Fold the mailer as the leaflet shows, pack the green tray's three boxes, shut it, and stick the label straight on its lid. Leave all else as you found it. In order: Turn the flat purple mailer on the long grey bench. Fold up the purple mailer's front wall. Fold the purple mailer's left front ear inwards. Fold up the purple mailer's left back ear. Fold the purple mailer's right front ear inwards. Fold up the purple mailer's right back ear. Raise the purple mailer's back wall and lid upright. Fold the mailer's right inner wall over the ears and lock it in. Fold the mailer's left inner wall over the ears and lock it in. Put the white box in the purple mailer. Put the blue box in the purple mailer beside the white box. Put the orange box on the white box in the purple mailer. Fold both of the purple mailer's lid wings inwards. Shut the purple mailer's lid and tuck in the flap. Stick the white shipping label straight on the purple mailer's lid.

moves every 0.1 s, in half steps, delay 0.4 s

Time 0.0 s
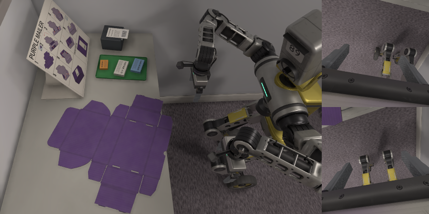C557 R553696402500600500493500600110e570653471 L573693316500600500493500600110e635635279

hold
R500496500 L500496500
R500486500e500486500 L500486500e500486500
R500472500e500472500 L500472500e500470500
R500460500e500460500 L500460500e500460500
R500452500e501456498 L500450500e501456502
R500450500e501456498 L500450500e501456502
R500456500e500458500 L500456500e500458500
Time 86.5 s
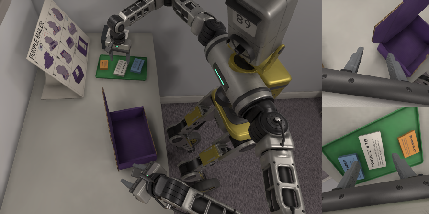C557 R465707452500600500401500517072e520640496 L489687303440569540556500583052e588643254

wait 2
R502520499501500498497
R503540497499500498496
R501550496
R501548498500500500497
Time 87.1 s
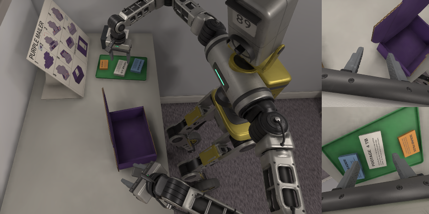C557 R465707452500600500401500517072e521640496 L489686303440569540556500583052e588643254

R502542499
R502534501
R500520500
hold
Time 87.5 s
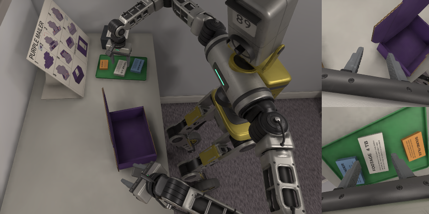C557 R465714451501600500401501517068e519641495 L489686303440569540556500583052e588643254

hold
R500498500500500500497
R500498500500500500496
R500500500500500500497
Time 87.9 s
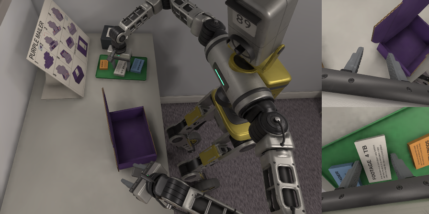C557 R465721451501600500401501517065e518643494 L489686303440569540556500583052e588643254

R500500500
R500500500500500500497
hold
R500500500500500500497
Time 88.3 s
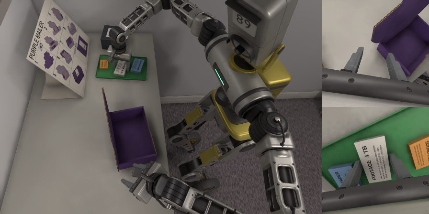C557 R465721451501600500401501517061e518643494 L489686303440569540556500583052e588643254

hold
R500500500500500500497
hold
hold
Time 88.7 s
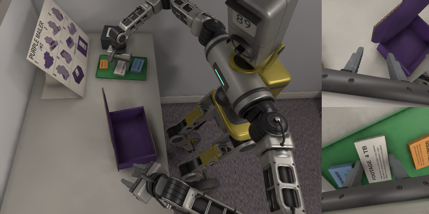C557 R465721451501600500401501517056e518643494 L489686303440569540556500583052e588643254

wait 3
R500478500500504500500
R501456496500508500500
R504442480500516500500e502480501 Le501500498
R508442459500524500500
R511454434500532500500
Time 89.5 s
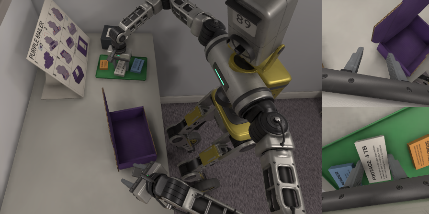C557 R465721451501600500401501517052e518643494 L489686303440569540556500583052e588643254

R517470420500538500500
R517478413500538500500
R517480411500538500500
R519480412500538500500e457482454
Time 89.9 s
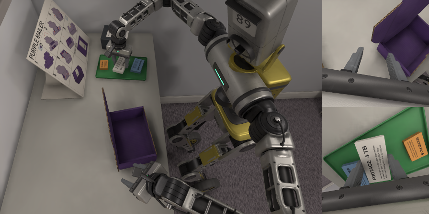C557 R466710447500600500404500528052e518640494 L489686303440569540556500583052e588643254

R519480412500538500500e458476450
R517478413498540499500
R517480411498540499500
R518480409500538500500
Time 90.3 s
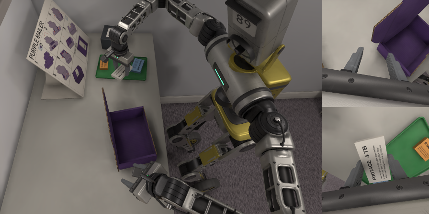C557 R470704429500600500415500553052e510638487 L489686303440569540556500583052e588643254

R518482407501538498500
R520486402500534500500
R522492396500530500500e466488415
R525496393498526499500e471486406
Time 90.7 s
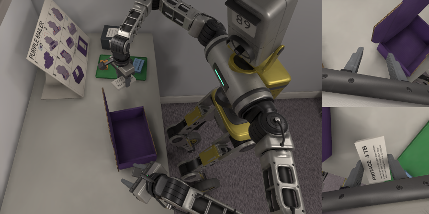C557 R474700410500600500434500575052e501633476 L489686303440569540556500583052e588644254

R525500393498524499500
R521512398500522500500
R518528409500518500500
R510554438498512501500
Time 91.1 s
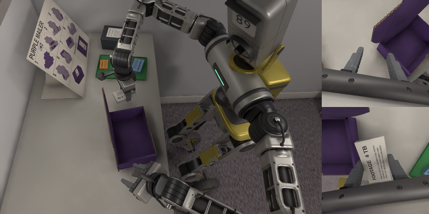C557 R478697389500600501455500589052e493631458 L489686303440569540556500583052e588644254

R501576469498506501500e495536465
R496582491e497536480
R497574497
R498556499
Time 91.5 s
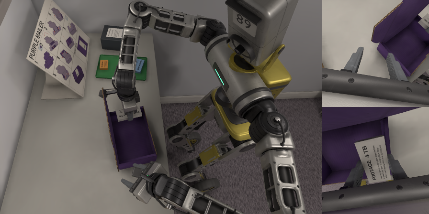C557 R483700367501600501470500595052e489632437 L489686303440569540556500583052e588643254

R498536501
R498518501
hold
hold
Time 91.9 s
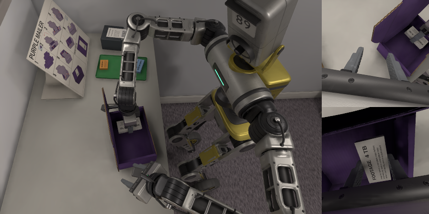C557 R483716363501600500473500596052e488640432 L489686303440569540556500583052e588644254

hold
hold
R500500500500500500512
hold
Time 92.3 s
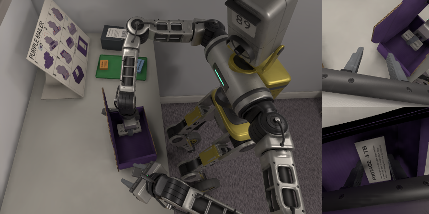C557 R483721363500600500472500596052e488643431 L489686303440569540556500583052e588644254

hold
hold
hold
hold
R500496500
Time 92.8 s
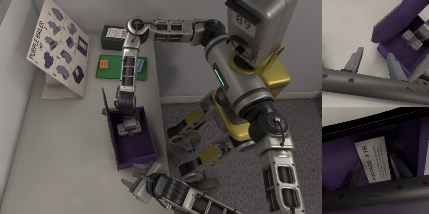C557 R483721363500600500472500596064e488643431 L489686303440569540556500583052e588644254

R500476500
R500454500
R499430504
R497416512500498500500e503452520
R494422536500490500500
R488440563500480500500
R485466587501474498500
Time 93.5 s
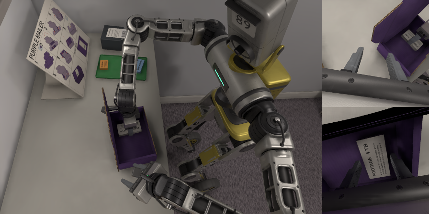C557 R483716363500600499472501596064e488640432 L489686303440569540556500583052e588644254

R484488599501472498500
R484500606500470500500e524500596
R488504607502468501500e531500594
R495506605502466501500e537504590
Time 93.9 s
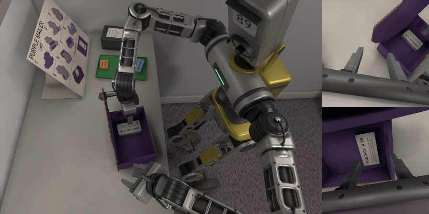C557 R481700370500600499465501594064e489632441 L489686303440569540556500583052e588643254

R501510604500466500503
R509512605500466500500
R516514604500464500500
R516514603502462501500
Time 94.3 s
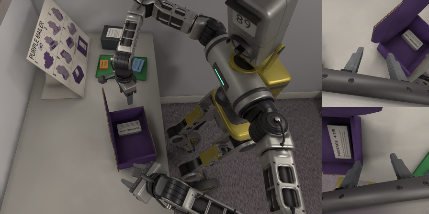C557 R478699392500600499445501584064e494632462 L489686303440569540556500583052e588643254

R516514603502462499503
R516514603501464498500
R516514603500464500500
R516514603502464501500
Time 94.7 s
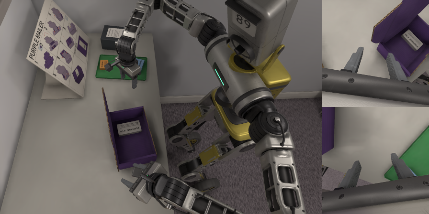C557 R479701415500600499426501567067e505635482 L489686303440569540556500583052e588644254

R515514600502464501500
R514512587500468500500
R511510570500474500503
R505506539
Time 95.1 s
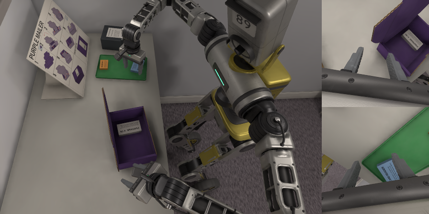C557 R483704437500600499410501545070e522640497 L489686303440569540556500583052e588644254

R501502513502494501500
hold
R500498500500500500500
R500500500
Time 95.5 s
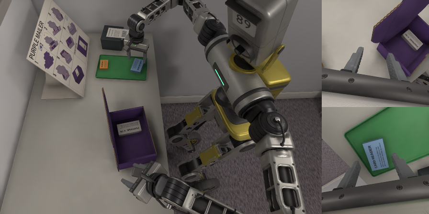C557 R486707456500600499403501523073e538643505 L489686303440569540556500583052e588644254

hold
hold
hold
R501518498500500500497
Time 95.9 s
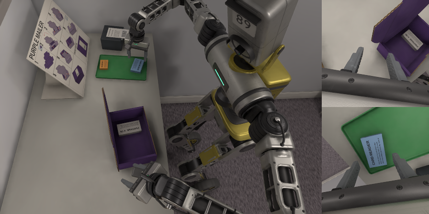C557 R486707457500600500402500520073e539644505 L489686303440569540556500583052e588644254

R501538498
R501550498500500500497
R500548500
R500542500502500501497
